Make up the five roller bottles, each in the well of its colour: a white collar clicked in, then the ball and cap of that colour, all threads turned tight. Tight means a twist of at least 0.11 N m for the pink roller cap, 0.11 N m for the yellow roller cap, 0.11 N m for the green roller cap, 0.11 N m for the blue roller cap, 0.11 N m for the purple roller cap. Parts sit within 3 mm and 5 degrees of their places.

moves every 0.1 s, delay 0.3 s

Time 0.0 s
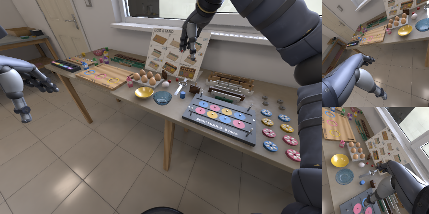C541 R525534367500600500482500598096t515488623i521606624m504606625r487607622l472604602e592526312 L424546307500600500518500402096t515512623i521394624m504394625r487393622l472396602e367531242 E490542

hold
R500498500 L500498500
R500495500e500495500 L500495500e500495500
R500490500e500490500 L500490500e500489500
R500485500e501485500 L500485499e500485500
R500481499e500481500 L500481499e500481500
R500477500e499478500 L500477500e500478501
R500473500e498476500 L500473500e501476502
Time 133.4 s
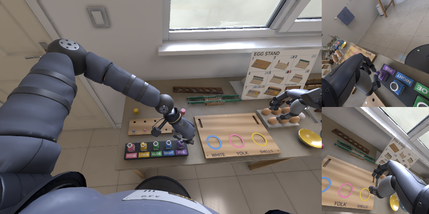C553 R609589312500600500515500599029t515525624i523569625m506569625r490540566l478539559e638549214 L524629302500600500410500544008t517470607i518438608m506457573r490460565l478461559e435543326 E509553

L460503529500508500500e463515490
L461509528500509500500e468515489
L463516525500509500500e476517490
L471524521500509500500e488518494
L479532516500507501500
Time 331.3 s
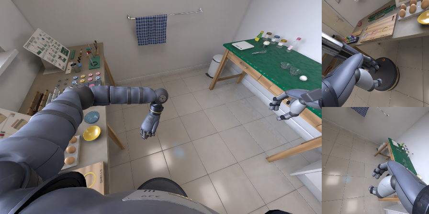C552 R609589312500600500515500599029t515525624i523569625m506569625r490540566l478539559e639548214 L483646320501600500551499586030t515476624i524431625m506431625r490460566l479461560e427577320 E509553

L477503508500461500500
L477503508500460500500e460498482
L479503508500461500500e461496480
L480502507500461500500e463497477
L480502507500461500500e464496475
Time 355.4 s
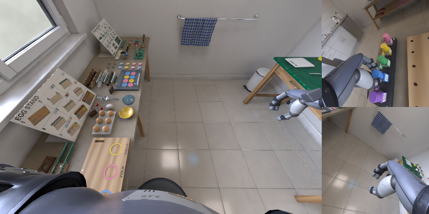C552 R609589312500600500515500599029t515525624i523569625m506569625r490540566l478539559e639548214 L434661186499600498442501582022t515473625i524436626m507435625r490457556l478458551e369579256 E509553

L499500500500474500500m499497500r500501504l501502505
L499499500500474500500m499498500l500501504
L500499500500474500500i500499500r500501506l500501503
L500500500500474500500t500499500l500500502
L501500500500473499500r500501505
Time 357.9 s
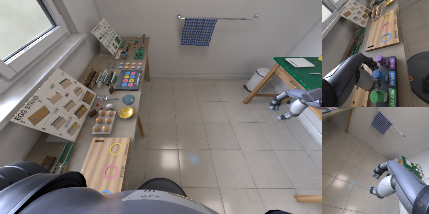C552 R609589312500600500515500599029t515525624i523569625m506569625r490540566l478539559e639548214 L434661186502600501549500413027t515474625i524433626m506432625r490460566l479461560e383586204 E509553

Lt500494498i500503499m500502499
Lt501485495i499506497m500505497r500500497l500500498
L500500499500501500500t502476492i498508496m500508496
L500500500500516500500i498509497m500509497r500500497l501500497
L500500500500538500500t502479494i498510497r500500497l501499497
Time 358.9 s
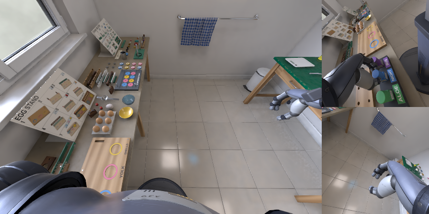C552 R609589312500600500515500599029t515525624i523569625m506569625r490540566l478539559e639548214 L434661186501600500492500400019t515470624i524436625m506435625r490460561l479460555e377584215 E509553

L501500501500554499500
L500500501500554499500
L500500501500554500500i498511497r500499499l500499498
L501500501499547500500
L501500501499538499500
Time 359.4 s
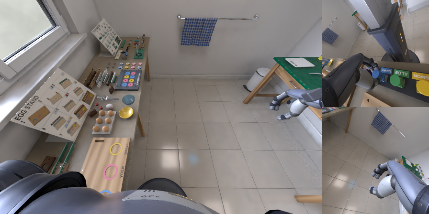C552 R609589312500600500515500599029t515525624i523569625m506569625r490540566l478539559e639548214 L434661186501600498411500455019t516470624i524437625m505436625r490459557l479460553e368575236 E509553

L501500500499533499500t500481494r499499499l500499500
L501501500500530499500e500499513
L501500501500527499500
L501500501500525500500
L502500500500525500500
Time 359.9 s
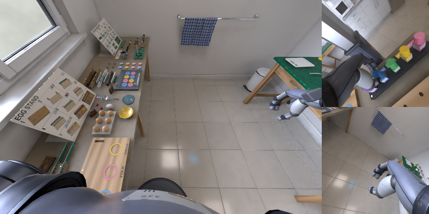C552 R609589312500600500515500599029t515525624i523569625m506569625r490540566l478539559e639548214 L434661186499600498405500532019t516470624i524437625m505436625r490458556l478458551e366569246 E509553

L502500500500525500500
L501501500500530500500
L500501500500536500500
L499500500499536500500
L499500499499524500500
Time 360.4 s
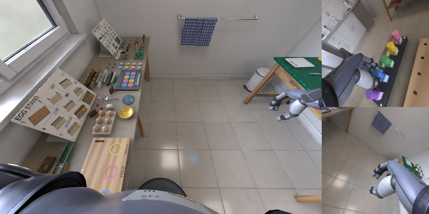C552 R609589312500600500515500599029t515525624i523569625m506569625r490540566l478539559e639548214 L434661187498600499431500572019t516470624i524437625m505436625r490458556l478458551e368576252 E509553

hold
hold
hold
L500499500t499485495i498508497m501507497r500499500
Lt500495499i499503499m500502499r500499500
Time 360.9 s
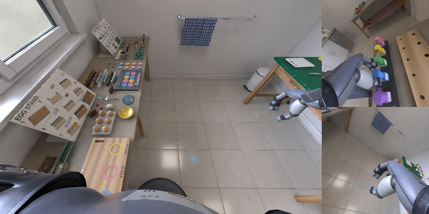C552 R609589312500600500515500599029t515525624i523569625m506569625r490540566l478539559e639548214 L434661186498600499466501594019t516470624i524437625m505436625r490458556l478458551e372585256 E509553

L500498500t500501500i500499500m500499500r500501500e498497496
L500498500500497500500t500502500i500498500m499498500r500501500
L500499500500484500500t500503500i500497500m500497500
L500500500501470500500t500504500i500496500m500496500
L500499500500465500500t500504500i500495500m500496500r500501502l501502502
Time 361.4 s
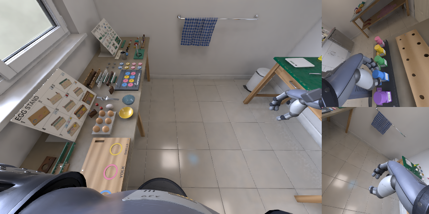C552 R609589312500600500515500599029t515525624i523569625m506569625r490540566l478539559e639548214 L434661186498600499465501594022t515472624i524435625m506434625r490458556l478458551e371583255 E509553

L499499500500469500500m501497500r500501506l500501503
L499500500500473500500r500501506l501502505
L499500500500475500500r500501503l500501503
L499500500500476500500r500500502l501502503
L500500500500474500500r500500502l501501503
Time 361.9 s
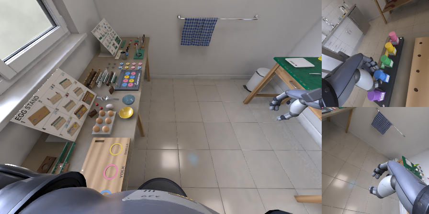C552 R609589312500600500515500599029t515525624i523569625m506569625r490540566l478539559e639548214 L434660187498600498423500564032t515477624i524430625m506429625r490459560l478459553e366571248 E509553

L501500500501471500500r500499503
L501500500501470499500r500500502
L501500500500469499500r500500502l500500501
L501500500500460500500e505516484
L501500499500450500500
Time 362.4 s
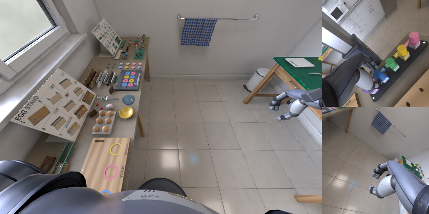C552 R609589312500600500515500599029t515525624i523569625m506569625r490540566l478539559e639548214 L434660186499600498402499519033t515477624i524429625m506429625r490459565l479461558e365569242 E509553

L501500500500446500500
L500500499500446500500
L500501499500446501500
L500501500500445501500
L500501500500445502500
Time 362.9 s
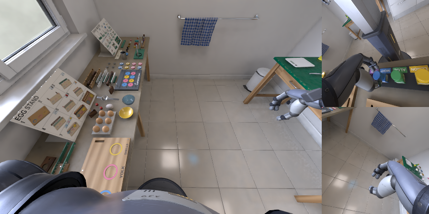C552 R609589312500600500515500599029t515525624i523569625m506569625r490540566l478539559e639548214 L434660186502600498421500438033t515477624i524429625m506429625r490460566l479461559e370578228 E509553

L500501500499446502500
L500501499499446501500
L499502499500449501500
L500502499500468501500
L500501500499489501500
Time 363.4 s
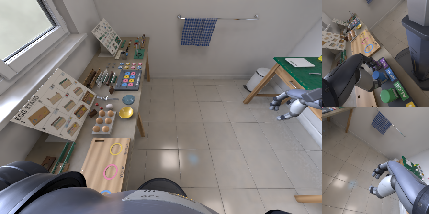C552 R609589312500600500515500599029t515525624i523569625m506569625r490540566l478539559e639548214 L434661187503600500512500401033t515477624i524429625m506429625r490460566l479461559e380584207 E509553

hold
L500500501500500500500
Lt500496500i500504500m500504500
Lt500495500i500505500
Li500505500m500504500
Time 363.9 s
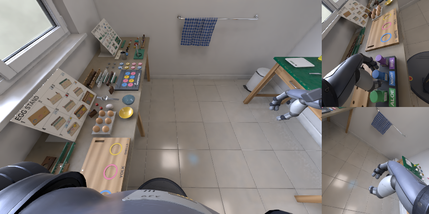C552 R609589312500600500515500599029t515525624i523569625m506569625r490540566l478539559e639548214 L434661186502600501549500413033t515477624i524429625m506429625r490460566l479461559e383584202 E509553

Lt500496500i500505500m500505500
Lt500496500i500505500
Lt500501500i500505500m500499500
Lt500499500i500501500m500501500
Lt500490497i499504498m500505498r500500499l500499499
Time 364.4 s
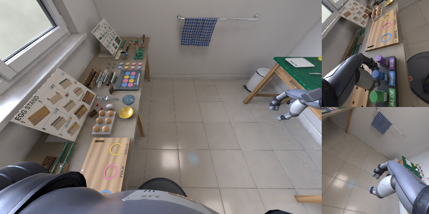C552 R609589312500600500515500599029t515525624i523569625m506569625r490540566l478539559e639548214 L434661186502600501549500413023t515472624i524435626m506434625r490460566l479461559e383584202 E509553

Lt501483495i499506497m500508497r500500497l501500498
Lt501486496i499506498m500506498l501500497
L500501500500504500500t501486496i499506498m499507497r500500497l501499497
L500501500500523500500m499508497r500500497l501500497
L500500500500543500500r500500497l500500498
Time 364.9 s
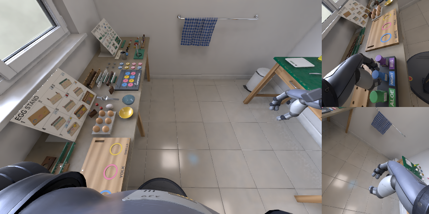C552 R609589312500600500515500599029t515525624i523569625m506569625r490540566l478539559e639548214 L434661186502600501549500413020t515471624i524438625m507435625r490459564l479461558e383584202 E509553

L499500500500552500500t501485496i499507498r500500497l500500498e481498534
L499500501500554499500t501483495i499508498m500509497r500500497l500500498
L499500501500555499500t501481494m500510497l500499498
L500500500500554500500t501480493i498509497m500510496r500499497
L501501500500554500500l500499499
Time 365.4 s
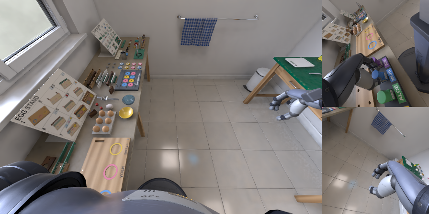C552 R609589312500600500515500599029t515525624i523569625m506569625r490540566l478539559e639548215 L434661186502600500486500401019t516471624i524438625m506435625r490460560l479461554e376583216 E509553

L501501501500554499500l500499499
L500501501500554499500
L500501501499553499500r499499499l500499499
L500501501499544499500
L501501502500535499500
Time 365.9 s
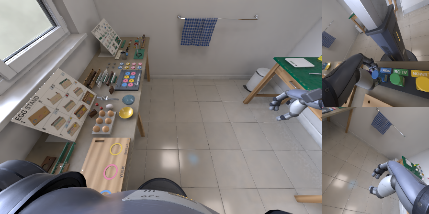C552 R609589312500600500515500599029t515525624i523569625m506569625r490540566l478539559e639548214 L434661186500600498408499461018t516470624i524439625m506435625r490459557l478459552e367574236 E509553

L501501501500531500500
L501501501500529500500e500500511
L502501501499526499500t499480494r500499500
L502501502499524499500
L502501502500523500500
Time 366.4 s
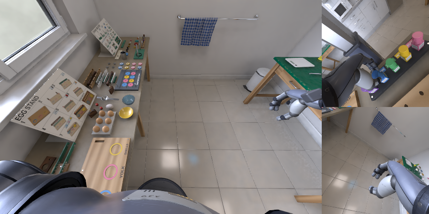C552 R609589312500600500515500599029t515525624i523569625m506569625r490540566l478539559e639548214 L433661186499600498406499534018t516470624i524438625m506435625r490458556l478459551e365569245 E509553

L502501501500524500500
L502501500500529500500
L501501500500535500500
L501501500499535500500
L500501499498523500500
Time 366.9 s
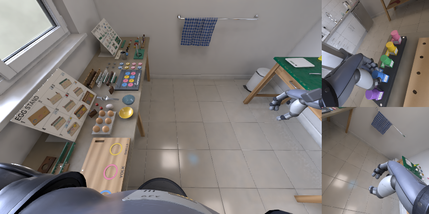C552 R609589312500600500515500599029t515525624i523569625m506569625r490540566l478539559e639548214 L434661187499600499432500573018t515470624i523439625m506435625r490457556l478459551e368575251 E509553

hold
hold
hold
L501500500
Lt500487496i499505498m500507497
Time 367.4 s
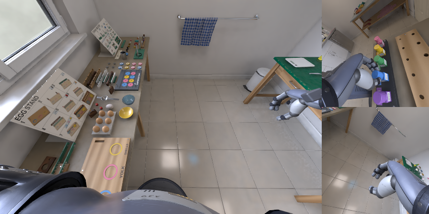C553 R609589312500600500515500599029t515525624i523569625m506569625r490540566l478539559e639548214 L434661186499600498466501594018t515470624i523439625m506435625r490457556l478459551e371584255 E509553

Lt500497500i500501500m500502500
L501499500t500501500i500499500m500499500
Lt500502500i500498500m500498500
L501499500500495500500t500503500i500497500m500497500
L501499500501481500500t500505500i500494500m500495500r500500501l500500501
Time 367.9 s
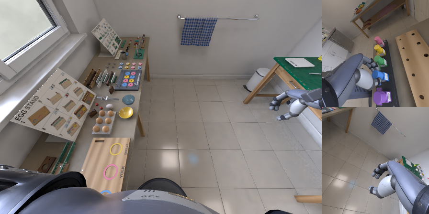C552 R609589312500600500515500599029t515525624i523569625m506569625r490540566l478539559e639548214 L434661186498600498466501594021t515472624i524437625m506434626r490457556l478459551e371584255 E509553

L500499500501468501500i500493500m500497500r500501502l500500503
L499499500500465500500r500502506l500501503
L499499499499470500500i500498500r500501504l501502505
L499499499499474500500l501501503
L499500500500475500500r500500502
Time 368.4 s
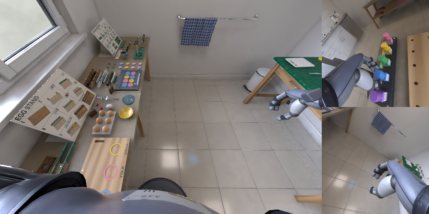C552 R609589312500600500515500599029t515525624i523569625m506569625r490540566l478539559e639548214 L434661187498600499432500574032t515477624i524430625m506429625r490458559l478459553e367574250 E509553

L499500500500476500500r500500502l500500502
L500500500501475500500
L500500500501472500500r500500502
L501500500500471499500r500500502l500500502
L502500500500469499500l501500501
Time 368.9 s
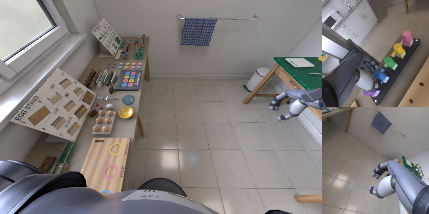C552 R609589312500600500515500599029t515525624i523569625m506569625r490540566l478539559e639548214 L434661186499600498406499535033t515477624i524430625m506429625r490459563l478460557e365568244 E509553

L501500500500460500500l501500501
L501500500500451500500r500501501
L500500499500447500500l500501501
L500500499500445501500
L500501499500445501500
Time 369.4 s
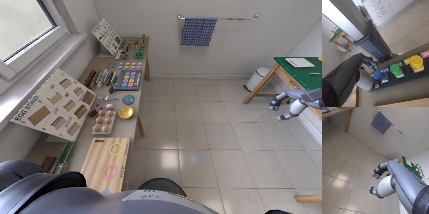C553 R609589312500600500515500599029t515525624i523569625m506569625r490540566l478539559e639548214 L434661186501600498406500465033t515477624i524430625m506429625r490459565l479460559e367573234 E509553

L500501499500446501500
L500501500500446501500
L499501500500445502500
L499502500499445502500
L500502499499449501500e520507472
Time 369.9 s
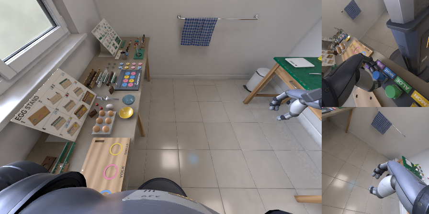C552 R609589312500600500515500599029t515525624i523569625m506569625r490540566l478539559e639548214 L434661186503600500481500402033t515477624i524430625m506429625r490460566l478461560e376580213 E509553

L500502499500468501500
L500501500
hold
L500501500499500500500
hold
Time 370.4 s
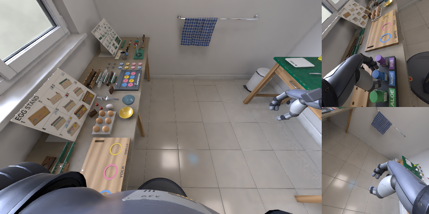C552 R609589312500600500515500599029t515525624i523569625m506569625r490540566l478539559e638548214 L434661186502600501549500413033t515477624i524430625m506429625r490460566l478461560e383583201 E509553

Lt500496500i500503500m500504500
Lt500495500m500505500
Lt500495500i500504500m500505500
Lt500496500i500504500m500505500
Lt500496500m500501500
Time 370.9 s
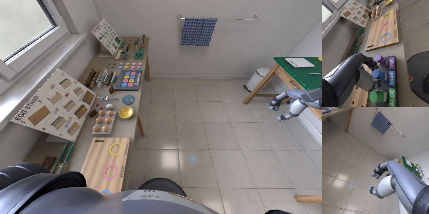C552 R609589312500600500515500599029t515525624i523569625m506569625r490540566l478539559e639548214 L434662186502600501549500413028t515475624i524432625m506432625r490460566l478461560e383583201 E509553

Lt500501500i500504501
Li500504500
Lt500496499i500501500m500503499
Lt501486497i499502499m500506498r500500498l501499498
Lt501485497i499502499m500506498r500500497
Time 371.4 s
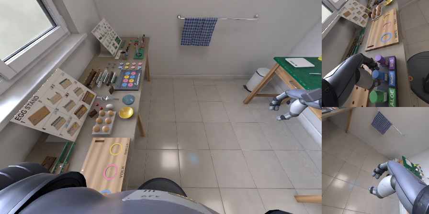C552 R609589312500600500515500599029t515525624i523569625m506569625r490540566l478539559e639548214 L434662186502600501549500413023t515474625i524436626m506434626r490460566l478461560e384583201 E509553

L500500500500504500500t501485496i499505498m500508497l501499497
L500500500500523500500t501486496i499507498m500509497r500500497l501500497
L500500501500543500500r500500497
L499500501500552499500l500500498
L500500501500554499500t500485496r500500497l500500498
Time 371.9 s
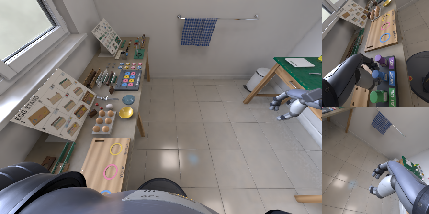C552 R609589312500600500515500599029t515525624i523569625m506569625r490540566l478539559e638548215 L434662186502600500535500406020t516470624i524436625m506434626r490460563l479460557e382583203 E509553

L500500500500554499500t500483494i499507497m500510496l500500498
L500500500500554499500t500481493i499508497r500499497l500499498
L501500501500554499500t500480493i499509497m499511495l500499498
L501500501500554499500r500499498l500499498
L500500501500555499500r500499498
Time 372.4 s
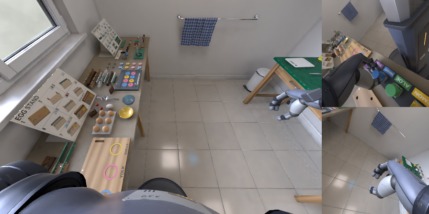C552 R609589312500600500515500599029t515525624i523569625m506569625r490540566l478539559e639548214 L434662186501600499439500421019t516470624i524436625m507435625r490460559l479460553e372578222 E509553

L500500501500553499500
L501500501499543499500
L502500501499533500500t499480494r500498499l500499499
L501500501500529500500
L501500501500528499500e500500512
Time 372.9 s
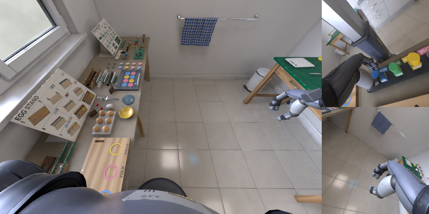C553 R609589312500600500515500599029t515525624i523569625m506569625r490540566l478539559e639548214 L434662186500600498400500505018t516470624i524437625m505435625r490459556l478459551e366570240 E509553

L501500501500526499500
L502500501500524499500
L502501500500524500500
L501501500500524500500
L501501500500528500500
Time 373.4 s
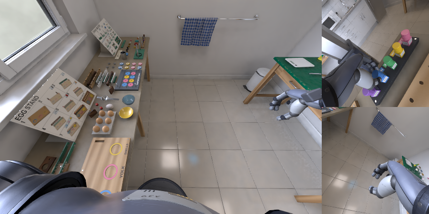C552 R609589312500600500515500599029t515525624i523569625m506569625r490540566l478539559e639548214 L434662186499600498415500553018t516470624i524437625m505435625r490457555l478458551e366569246 E509553

L501501500500533500500
L500500499499537499500t498480493i498507498
L500500499499527499500
L500500499499512500500
hold
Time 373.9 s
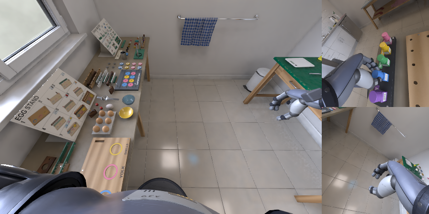C552 R609589312500600500515500599029t515525624i523569625m506569625r490540566l478539559e639548214 L434662186499600499456500590018t516470624i524437625m505435625r490457555l478458551e370580252 E509553

hold
Lt499487496i499505498m501507497
L501499500t500497499i500501499m500502499
L501498500t500501500i500499500m500499500
L501498500500497500500t500502500i500498500m499498500
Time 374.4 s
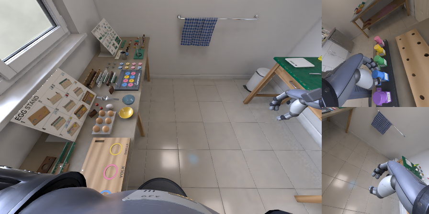C552 R609589312500600500515500599029t515525624i523569625m506569625r490540566l478539559e639548214 L434662186498600498466501594019t515470624i523437625m505435625r490457555l478458551e371583253 E509553

L500498500500484500500t500503500i500497500m500497500
L500499501501470500500t500505500i500495500m500496500r500501501l500500501
L499499500501465500500i500495501r500502504l500502504
L499499499500469500500t499503500m501498500r500503505l501503504
L499500499500474500500r500502506l500501504
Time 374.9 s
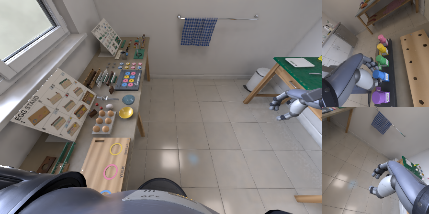C552 R609589312500600500515500599029t515525624i523569625m506569625r490540566l478539559e639548214 L434661187498600499444500583027t516474624i524433625m505431625r490457556l478458551e368577251 E509553

L499500500500476500500l501500502
L500500500500477500500l500500502
L500501500500476500500r500500502
L500500500500473500500r500500502l500500502
L501500500500472500500r500500502
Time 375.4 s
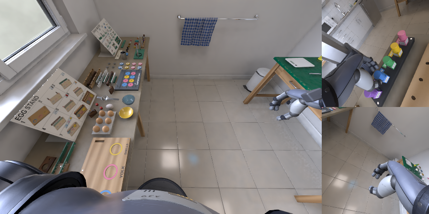C552 R609589312500600500515500599029t515525624i523569625m506569625r490540566l478539559e639548214 L434661186499600498411500546033t515477624i524429626m506429626r490460563l478460556e365568244 E509553

L502500500500472499500r500500502l501500502
L501500500500465500500
L500500500500454500500
L500500500500447500500l500500501
L500500499500446500500
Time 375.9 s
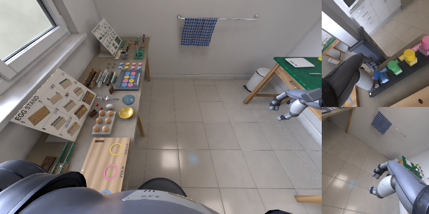C552 R609589312500600500515500599029t515525624i523569625m506569625r490540566l478539559e639548214 L434661186500600497400500492033t515477624i524429626m506429626r490460565l479461558e366569238 E509553

L500500499500446501500
L500501500500445502500e519520461
L500501500500445502500
L500501500500445501500e522520468
L499501499500445501500
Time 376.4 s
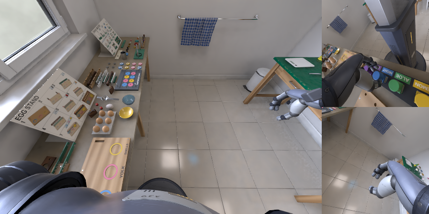C552 R609589312500600500515500599029t515525624i523569625m506569625r490540566l478539559e639548215 L434661186503600498454500411033t515477624i524429626m506429626r490460566l479461559e373578219 E509553

L500503500500446502500
L500502499499460502500
L500501499499482501500
hold
L500501501
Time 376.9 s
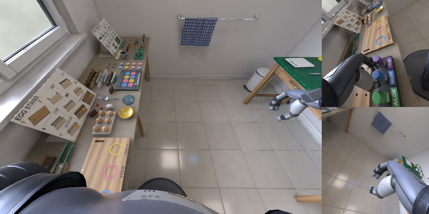C552 R609589312500600500515500599029t515525624i523569625m506569625r490540566l478539559e639548215 L434662186502600501546500411033t515477624i524429626m506429626r490460566l479461559e383584203 E509553

hold
hold
Lt500495500i500506500m500505500
hold
Lt500495500i500506500m500506500
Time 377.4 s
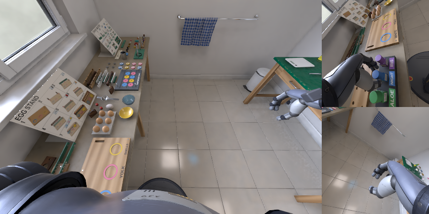C552 R609589312500600500515500599029t515525624i523569625m506569625r490540566l478539559e639548214 L434662186502600501549500413033t515477624i524429626m506429626r490460566l479461559e384584202 E509553

Lt500496500i500506500m500506500
Lt500501500i500506500m500501500
Li500507500
Lt501493498i500503498m500504498
Lt502484496i499505498m500508497r500499498l500500498
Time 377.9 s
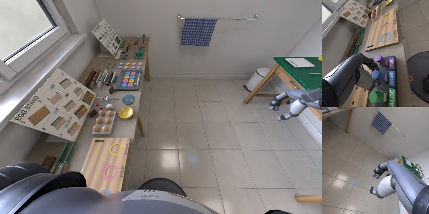C552 R609589312500600500515500599029t515525624i523569625m506569625r490540566l478539559e639548214 L434662186502600501549500413022t515473625i524437626m506434626r490460566l479461559e384584202 E509553

L500500500500505500500i499503498m500507498r500500497
L500500500500525500500t501488497l501500497e492503515
L500500500500544499500t501487497i499506498r500500497
L499500501500553499500t500485496i499508498m499509497r500500497l501499498
L499500501500554500500t500484495i499508497l500500498
